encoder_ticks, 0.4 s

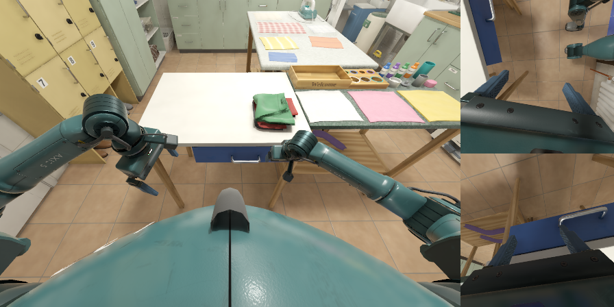R joints 35 39 -55 103 -149 76 51, 498 -195 803, 42 1 -91, 0 100 1, 87. L joints 43 52 -46 132 -110 100 138, 354 182 943, 10 -15 -98, -95 29 -14, 110. Torso joints 415. Base. Head 0 52. Camera 105 0 1336, 62 0 -78, 0 -100 0
2442,2497,1427,3217,355,2913,2629,87,2538,2636,1521,3545,793,3188,3615,110,415,0,0,2048,2047,2635

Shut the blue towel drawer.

2432,2548,1447,3349,416,3018,2667,110,2539,2636,1521,3545,792,3188,3615,110,415,0,0,2048,2047,2635
